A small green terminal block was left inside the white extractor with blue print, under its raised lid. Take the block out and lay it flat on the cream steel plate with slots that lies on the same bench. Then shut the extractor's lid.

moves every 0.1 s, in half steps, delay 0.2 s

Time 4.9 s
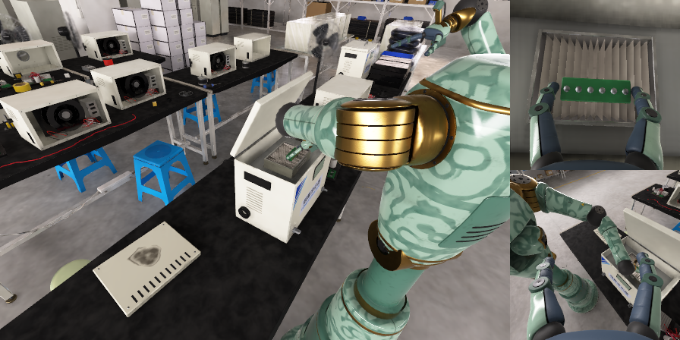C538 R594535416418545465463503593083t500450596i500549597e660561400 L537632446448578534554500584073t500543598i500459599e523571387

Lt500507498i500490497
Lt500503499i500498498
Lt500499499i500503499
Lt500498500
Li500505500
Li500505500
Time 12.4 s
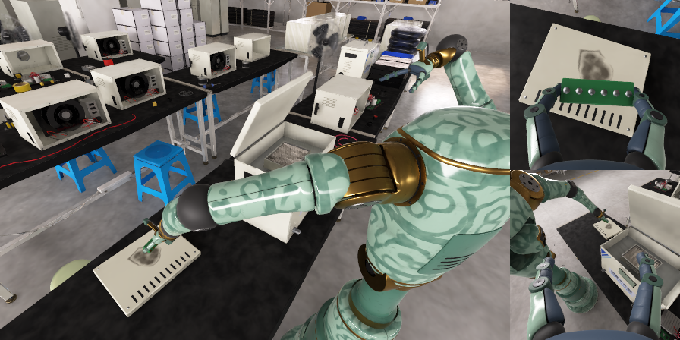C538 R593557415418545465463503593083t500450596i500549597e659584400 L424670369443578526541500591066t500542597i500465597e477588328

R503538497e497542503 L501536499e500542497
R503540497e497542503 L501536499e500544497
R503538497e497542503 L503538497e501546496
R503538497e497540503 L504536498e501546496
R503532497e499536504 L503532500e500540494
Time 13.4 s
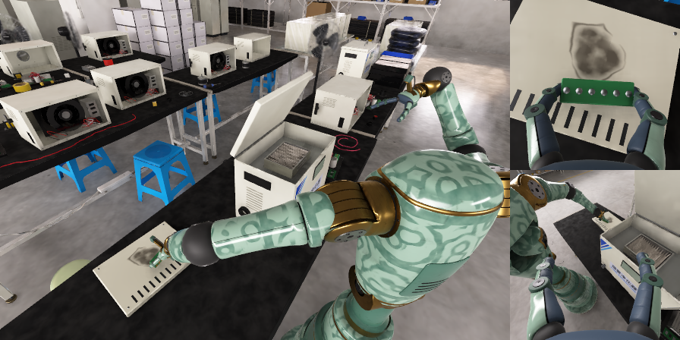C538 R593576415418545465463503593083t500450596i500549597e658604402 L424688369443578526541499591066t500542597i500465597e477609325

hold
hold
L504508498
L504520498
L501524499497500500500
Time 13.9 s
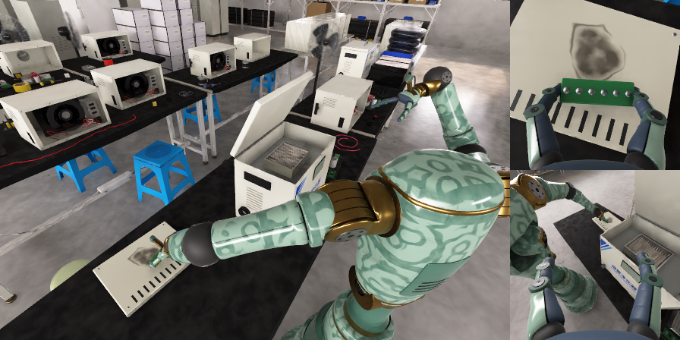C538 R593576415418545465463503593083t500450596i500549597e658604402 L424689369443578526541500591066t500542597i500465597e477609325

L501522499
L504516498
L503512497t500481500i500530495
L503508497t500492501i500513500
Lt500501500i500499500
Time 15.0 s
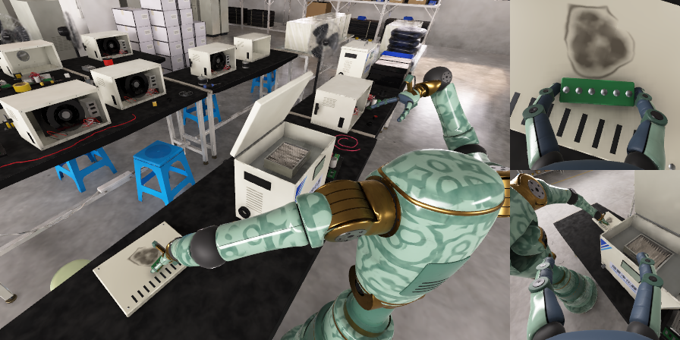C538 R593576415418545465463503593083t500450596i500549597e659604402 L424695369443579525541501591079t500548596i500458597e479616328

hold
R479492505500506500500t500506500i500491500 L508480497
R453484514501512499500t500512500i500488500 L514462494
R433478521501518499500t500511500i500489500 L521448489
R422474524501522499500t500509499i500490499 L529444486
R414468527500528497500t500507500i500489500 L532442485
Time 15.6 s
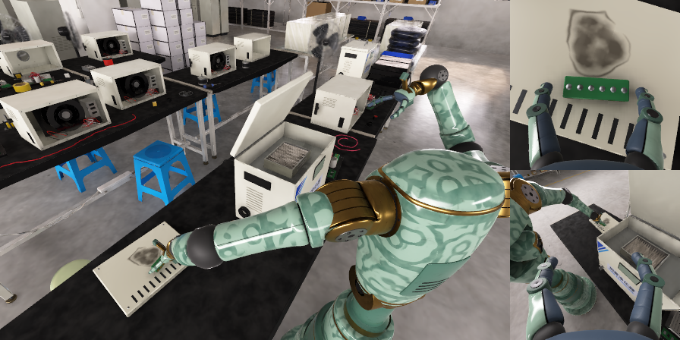C538 R588575417417546469467503594074t500457597i500541597e655603404 L425692369443579525541501591083t500550596i500450597e478611325

R410464532500534497500t500505500i500489500 L532444485
R407462532503536497500t500505500i500488500 L529448486
R408460531503538497500t500506500i500495500 L528454487
R411458530500538497500t500507500i500495500 L525460487
R413458532500538497500t500508500i500497500 L519466490
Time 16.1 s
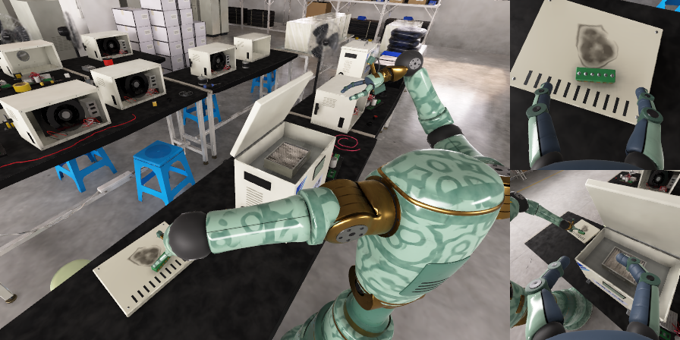C538 R563566426413548493493503600047t500468597i500526597e640592412 L433677365443579525541501591083t500550596i500450597e474594319

R411460530501538496500t500499500i500497499 L511478494
R410462529503538497500t500511498i500480494
R407466529503538497500t500504500i500499500
R404472529500538497500t500514497i500485495
R404494524500536497500t500498500i500509502
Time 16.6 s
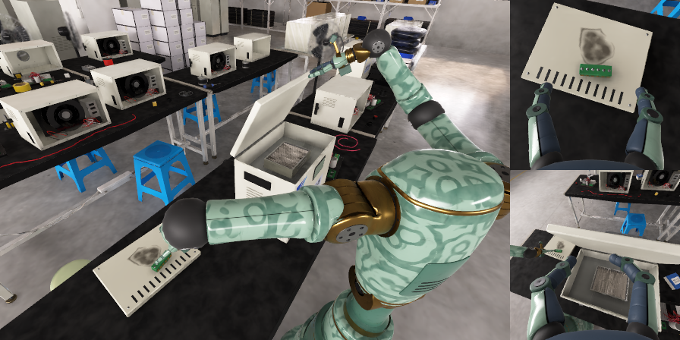C538 R538556436418551524529502596030t500476596i500517596e619575413 L436670364443579525541501591083t500550596i500450597e474586317

R406522518501532499500
R421550513501526499500
R440568508501520499500t500498501i500505501
R458570508
R472562507500504500500
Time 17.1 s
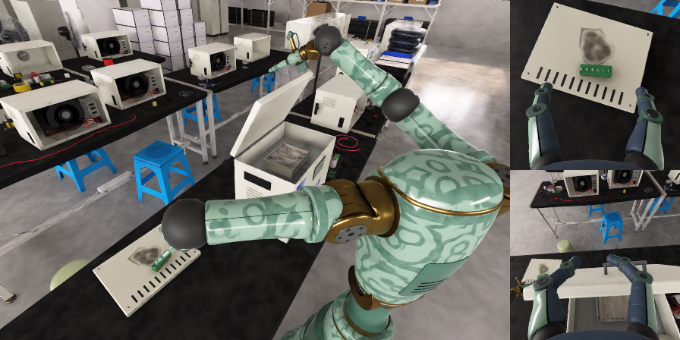C538 R512558443430553548557500582028t500480596i500519596e594567404 L436670364444579525541501591083t500550596i500450597e474586317

R501544496
R530528481499500499500e537518525
R553524467497500497500
R564526458496500496500
R567534455497500495500
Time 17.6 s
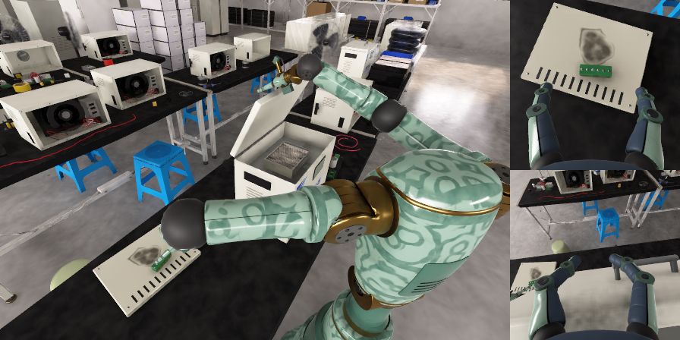C538 R506572443433554552561500579030t500479597i500520597e593574406 L436670364444579525541501591083t500550596i500450597e474586317

R567542455497502495500
R566550457496502496500
R561556458496500496500
R555558463497500495500e549530509
R549558469497502495500e541530505
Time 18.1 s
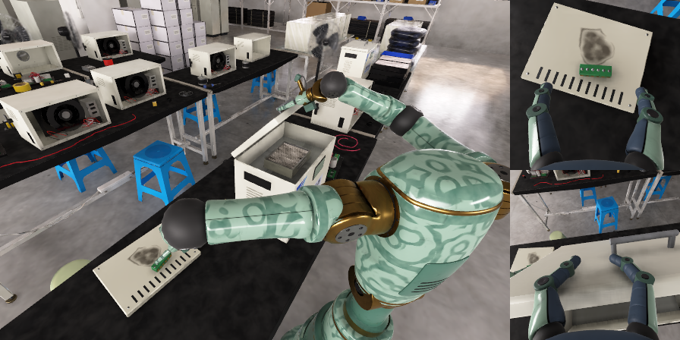C538 R524583432436559550562500579030t500479597i500520597e610582413 L436670364443579525541501591083t500550596i500450597e474586317

R541558472496502496500e533532502
R535558475496500496500e527532500
R530556481496500496500e525530499
R526552483496500496500
R520548486
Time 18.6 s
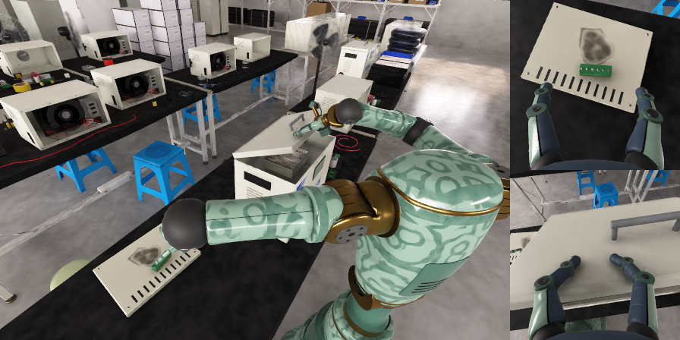C538 R536600424439563548562500578030t500479597i500520597e622591414 L436670364444579525541501591083t500550596i500450597e474586317

R515544489498502496500
R512540492
R511534494499500499500
R510528495499500499500
R507524495499500499500
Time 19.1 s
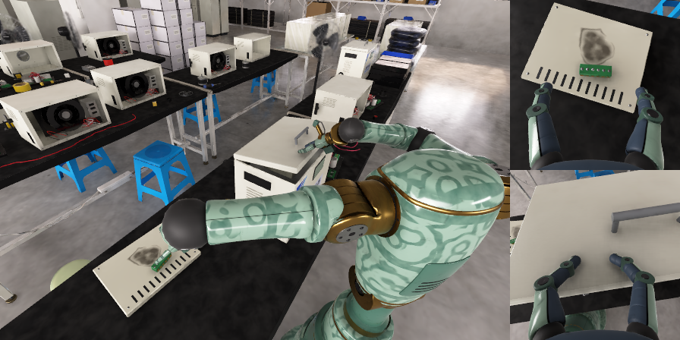C538 R541613421442566547563500578030t500479597i500520597e626599413 L436670364443579525541501591083t500550596i500450597e474586317

R507520495499500499500
R505514497
R503510497
R503506497499500499500
R503504497
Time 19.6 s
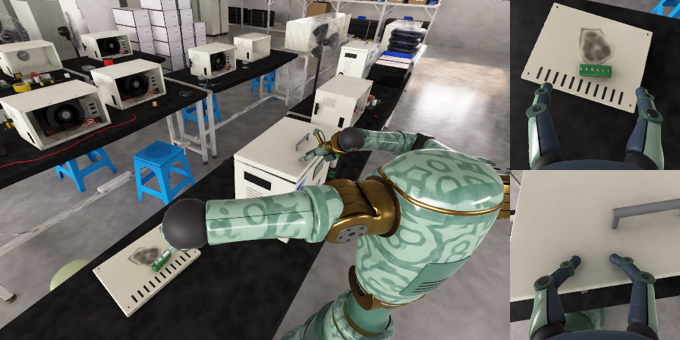C538 R542619420443568547563500578030t500479597i500520597e628602412 L436670364443579525541501591083t500550596i500450597e474586317

R501504499
R503506500i500500499
R504506498
hold
hold
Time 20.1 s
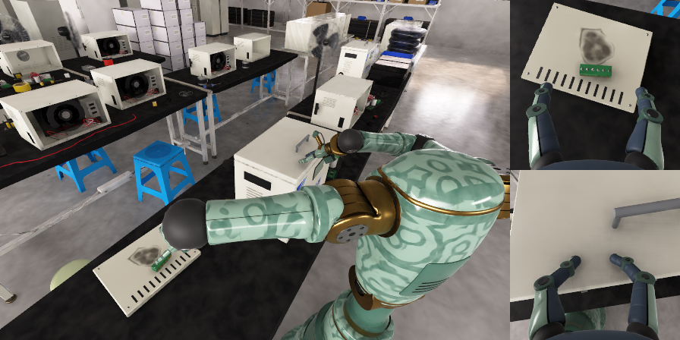C538 R542621420443568546563500578030t500479596i500521597e628603412 L436670364443579525541501591083t500550596i500450597e474586317

hold
Ri500499501
R504496498e497490503
R507480495e500480506
R511462491t500487500i500513501
R519450485i500513500
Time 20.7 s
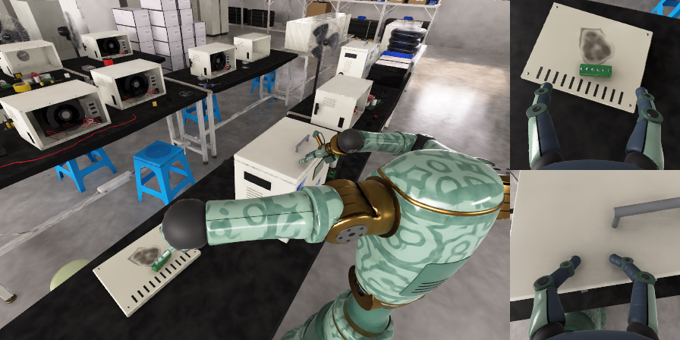C538 R542620420443568546563500578030t500479597i500520597e628603412 L436670364443579525541501591083t500550596i500450597e474586317

R524446479
R530448476i500505499
R533452476
R530456476
R528462477
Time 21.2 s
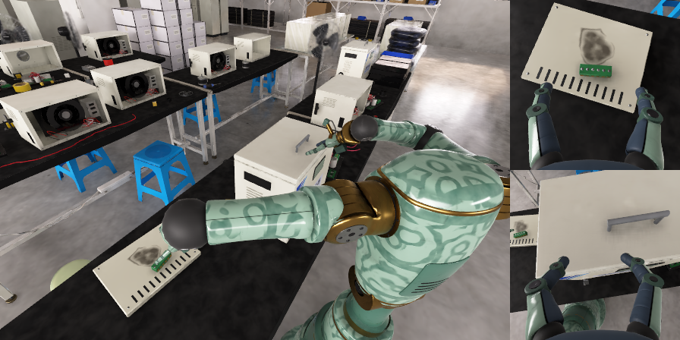C538 R548607415443568546563500578055t500467596i500532597e630596413 L436670364443579525541501591083t500550596i500450597e474586317

R527468479e514474499
R520476483
hold
hold
hold
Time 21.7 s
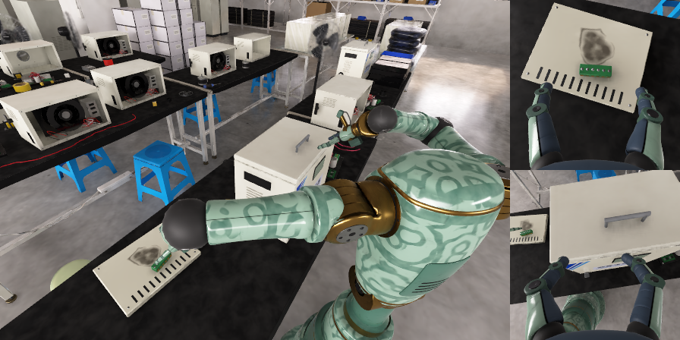C538 R554599411443568546563500578056t500467596i500533597e634590413 L436670364443579525541501591083t500550596i500450597e474586317

hold
R504498498
R505498497
hold
hold
R503498497
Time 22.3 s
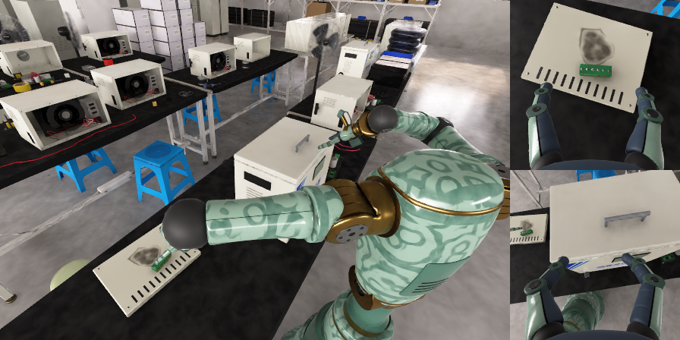C538 R554599410443568546563500578056t500467596i500533597e634589413 L436670364443579525541501591083t500550596i500450597e474586317

hold
hold
hold
hold
hold
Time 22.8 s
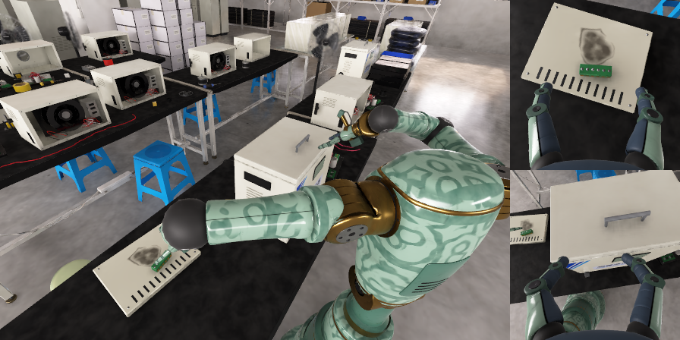C538 R554599410443568546563500578056t500467596i500533597e634589413 L436670364443579525541501591083t500550596i500450597e474586317

hold
hold
hold
hold
hold
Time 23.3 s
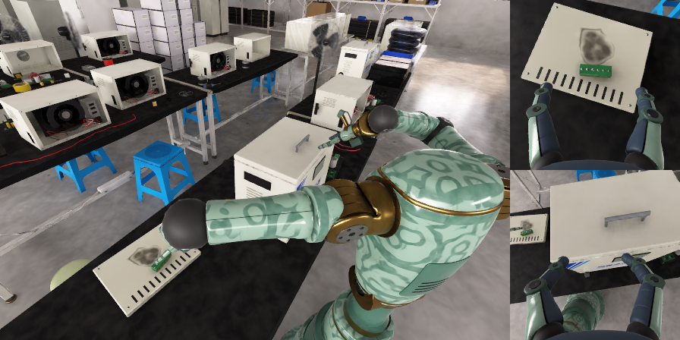C538 R554599410443568546563500578056t500467596i500533597e634589413 L436670364443579525541501591083t500550596i500450597e474586317

done
